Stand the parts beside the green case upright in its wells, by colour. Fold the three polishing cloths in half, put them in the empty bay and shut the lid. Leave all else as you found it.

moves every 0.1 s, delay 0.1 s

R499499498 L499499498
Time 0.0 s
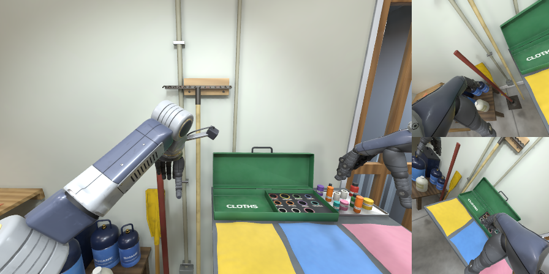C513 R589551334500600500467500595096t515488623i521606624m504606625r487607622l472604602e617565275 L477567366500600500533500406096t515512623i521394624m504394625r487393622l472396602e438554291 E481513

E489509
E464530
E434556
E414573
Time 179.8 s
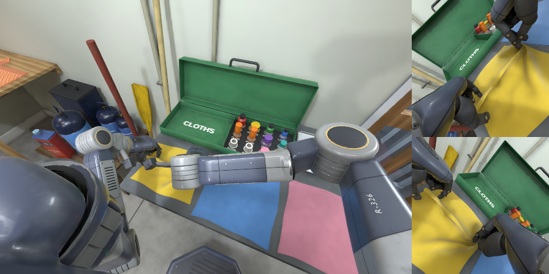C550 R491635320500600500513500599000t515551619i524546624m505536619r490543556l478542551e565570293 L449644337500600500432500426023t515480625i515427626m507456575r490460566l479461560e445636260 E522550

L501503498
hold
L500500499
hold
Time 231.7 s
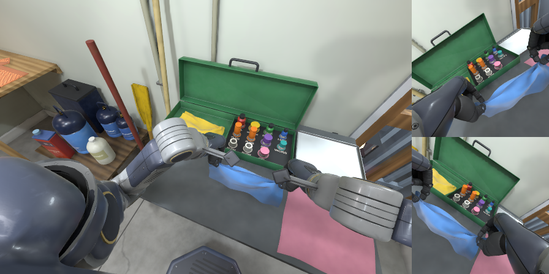C550 R553614298485599504530501595000t516549621i515564624m506545563r490543556l478542551e625561241 L509614317514599493453500412000t514460623i516445624m506455562r489457556l478458551e440624298 E522550

R487494506e491494522 L488494507
R482493508 L483493509
R479492510501500499500 L479493511e482494501
R477495512 L477495512e474491500
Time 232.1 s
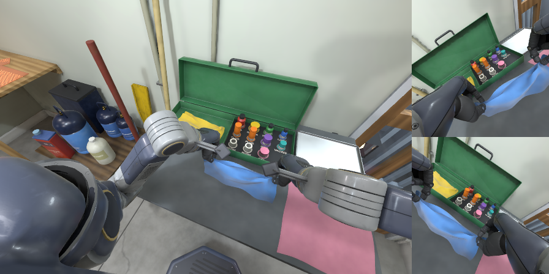C550 R547612301485599504530500595000t516549621i515564624m506545563r490543556l478542551e621559253 L503612321514599493453500412000t514460623i516445624m506455562r489457556l478458551e435622298 E522550

R476498512 L476497512501500501500e472492494
R476499512 L476499512e473493490
R476500511500499500500 L477500512e474493489
R477500511 L477499511500501500500e475493489
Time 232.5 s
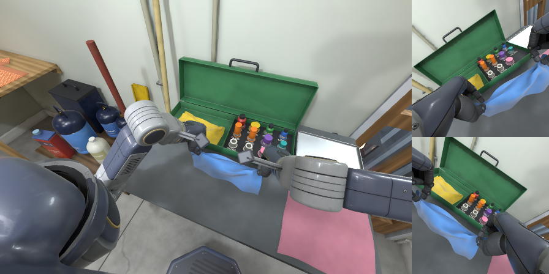C550 R537611307486599505530500596000t516549621i515564624m506545563r490543556l478542551e612558266 L493611326513599494453500412000t514460623i516445624m506455562r489457556l478458551e423619294 E522550

R477499511 L477499511e481496488
R477499512500499499500 L476499512e488499487
R477500512 L476499512500501501500
R477500511 L477500511
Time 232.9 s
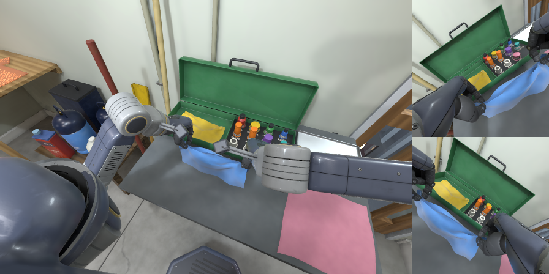C550 R526611313487599504528500596000t516549621i515564624m506545563r490543556l478542551e602558276 L483611332513599493452500412000t514460623i516445624m506455562r489457556l478458551e416618288 E522550

R477499511e478500517 L477500511
R477499512500499500500e478497515 L477499512501500500500
R477500511500499499500 L477499512501501501500
R477499511 L477499511
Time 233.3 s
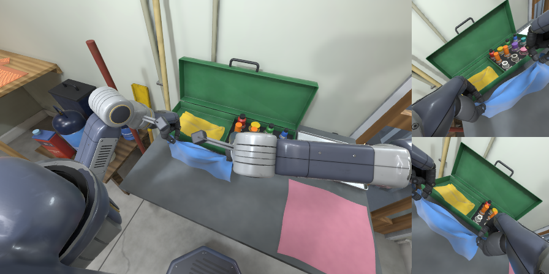C550 R516611318487599503527500596000t516549621i515564624m506545563r490543556l478542551e592557284 L472611338512599494451500413000t514460623i516445624m506455562r489457556l478458551e413617284 E522550

R477499512501499500500 L477499511
R478500512 L479499512501501500500
R480500512500499500500e479498509 L480499512e493494496
R483500513 L483500513500501501500
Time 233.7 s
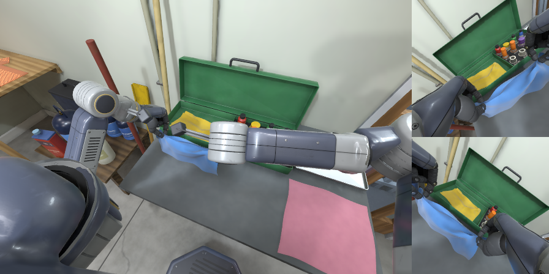C550 R505611324488599503526500597000t516549621i515564624m506545563r490543556l478542551e582558289 L462611344511599494450500414000t514460623i516445624m506455562r489457556l478458551e411616282 E522550

R486500514 L486501514
R491501516501499500500 L491502516501501501500
R495502517 L495502517
R499503518500499499500 L498502519
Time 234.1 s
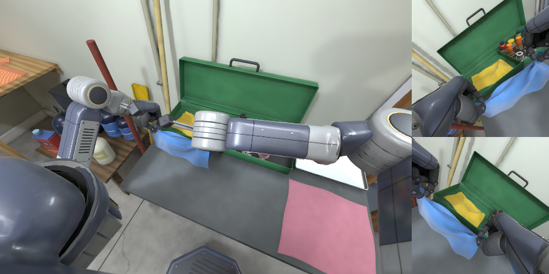C550 R500612331488599503525500597000t516549621i515564624m506545563r490543556l478542551e578559290 L457612350510599494449500414000t514460623i516445624m506455562r489457556l478458551e410614283 E522550

R502504519 L502503520501501501500
R506504521500499500500e500502500 L506504521
R509504522e503499499 L509505521
R510505522501499500500 L510505522501501500500
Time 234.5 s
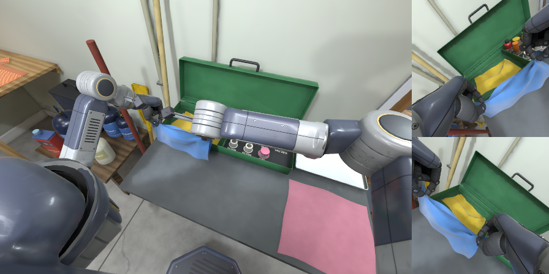C550 R501614341489599502524500597000t516549621i515564624m506545563r490543556l478542551e576560290 L458614361509599494448500415000t514460623i516445624m506455562r489457556l478458551e411611290 E522550

R510506522 L510505522
R510506522 L510506522
R510506522500499500500 L510507522501500501500
R510508521 L510508521
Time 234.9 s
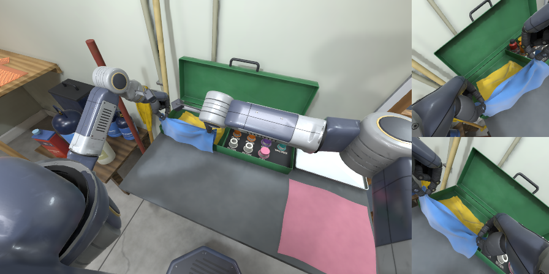C550 R505617352490599502523500597000t516549621i515564624m506545563r490543556l478542551e577562290 L462617371509599494447500415000t514460623i516445624m506455562r489457556l478458551e413609297 E522550

R510508521e497503501 L510508521
R510509521 L510508521
R510509521 L510509521
R510509521 L510509521
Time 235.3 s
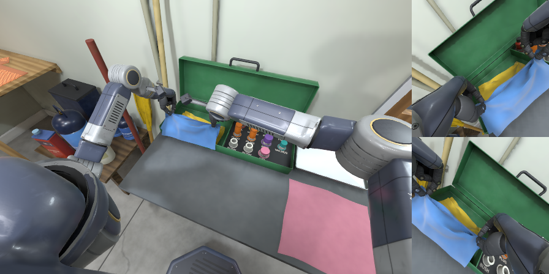C550 R510621362490599502522500598000t516549621i515564624m506545563r490543556l478542551e575564291 L466620381509599494447500415000t514460623i516445624m506455562r489457556l478458551e417607303 E522550

R511509521 L509509521
R510510520 L509510521
R509512519e490505502 L509511520
R509513518 L509513518
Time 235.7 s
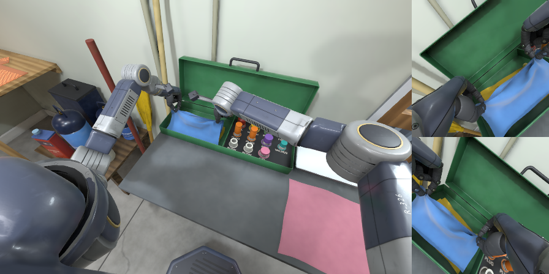C550 R514626372490599502522501598000t516549621i515564624m506545563r490543556l478542551e572567291 L470626391508599494447500415000t514460623i516445624m506455562r489457556l478458551e421604309 E522550

R508515517 L508515516
R507519514 L507518514
R506519512 L506519512
R505517509 L505517509
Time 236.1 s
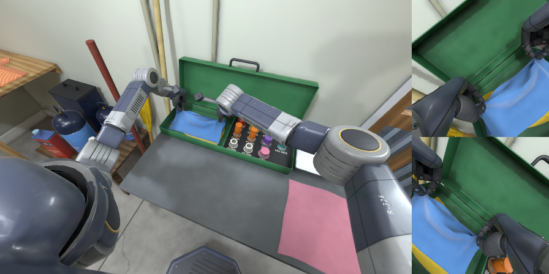C550 R517634379490599502522501598000t516549621i515564624m506545563r489543556l478542551e567573292 L474634399508599495447500415000t514460623i516445624m506455562r489457556l478458551e426604312 E522550

R504513507 L504513507
R503508504 L502508504
R502504501 L502504501
R502502499 L501501499
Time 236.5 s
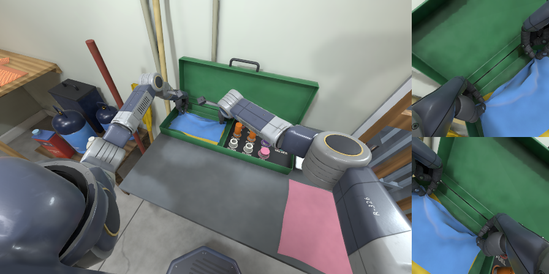C550 R518640383490599502522500598000t516549621i515564624m506545563r490543556l478542551e564575291 L475639402509599495447500415000t514460623i516445624m506455562r489457556l478458551e428605312 E522550

hold
L500499499500501500500
hold
hold
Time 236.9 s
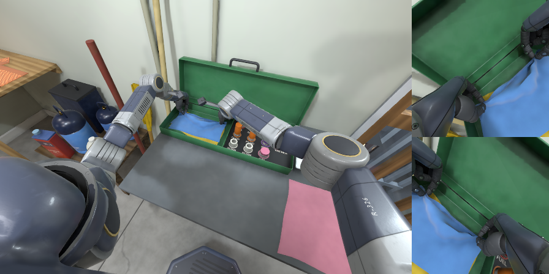C550 R519640383490599502522500598000t516549621i515564624m506545563r490543556l478542551e564575292 L475640402509599495446500416000t514460623i516445624m506455562r489457556l478458551e428604313 E522550

hold
hold
hold
R502498497 L501498498
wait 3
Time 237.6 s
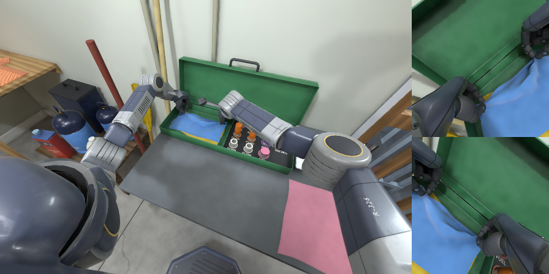C550 R519640383490599502522500598000t516549621i515564624m506545563r490543556l478542551e565575291 L475640402509599495446500416000t514460623i516445624m506455562r489457556l478458551e428604313 E522550

R500497497 L500497498
R499494496 L500494496
R499489494 L499488494
R498484492 L498484492
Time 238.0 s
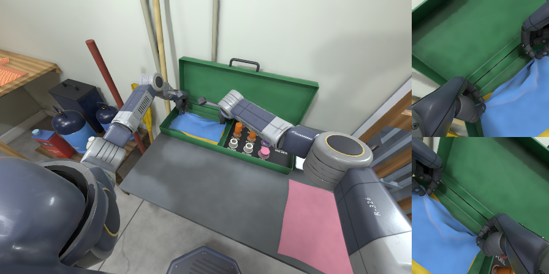C550 R519639382490599502522500598000t516549621i515564624m506545563r490543556l478542551e565575291 L475639402509599495446500416000t514460623i516445624m506455562r489457556l478458551e428604312 E522550

R497478490 L498478490e492494500
R496474488e507486501 L497474489
R496473488e506484501 L496472488
R497473489e506484500 L497472488
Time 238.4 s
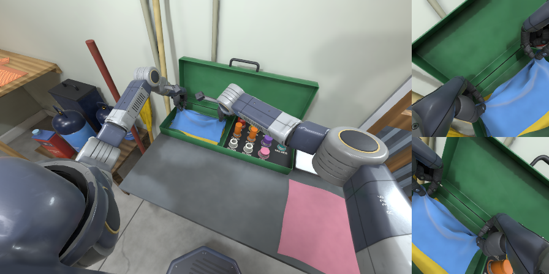C550 R517629378490599503522500598000t516549621i515563624m506545563r490543556l478542551e570568291 L473628398509599495446500416000t514460623i516445624m506455562r489457556l478458551e424602312 E522550

R497472489 L497472489
R497472489 L497472490
R496472489 L497472490
R496473489 L497473489
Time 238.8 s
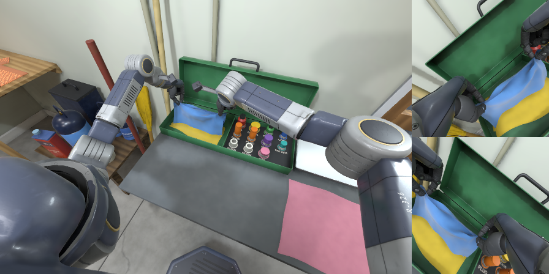C550 R515616374490599503522500598000t516549621i515563624m506545563r490543556l478542551e573562291 L472616393509600495446500416000t514460623i516445624m506455562r489457556l478458551e421599312 E522550

R497475487 L497475487
R498479485 L498479485
R499484481e507490498 L498484481499499500500
R499490476e508491498 L499489476
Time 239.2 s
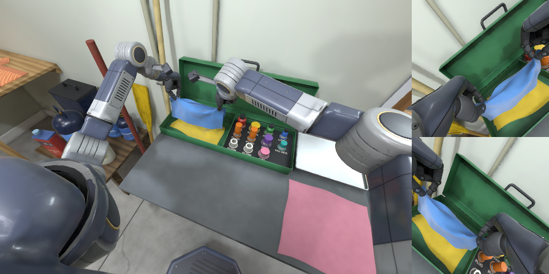C550 R514606368490599503522500598000t516549621i515563624m506545563r490543556l478542551e576557290 L470606388509599495446500416000t514460623i516445624m506455562r489457556l478458551e418597312 E522550

R499495473e511493496 L499495473
R499498471500501500500e511497496 L499498471e491509487
R499499470e511499496 L500499470500500499500e492510486
R500499470e511498496 L500499470e494510486
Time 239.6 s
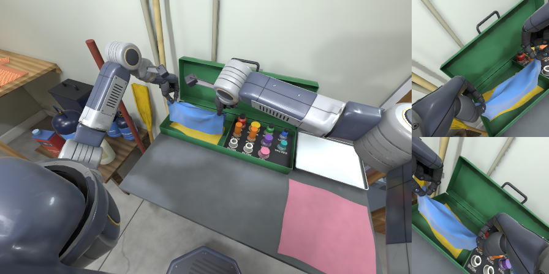C550 R513605357490599503523499597000t516549621i515563624m506545563r490543556l478542551e581555288 L470604376509599495447500415000t514460623i516445624m506455562r489457556l478458551e414601306 E522550

R500500470e509497496 L500500470499499500500
R500499470499501501500 L499499470
R500500469 L499499470
R499499470 L500499470
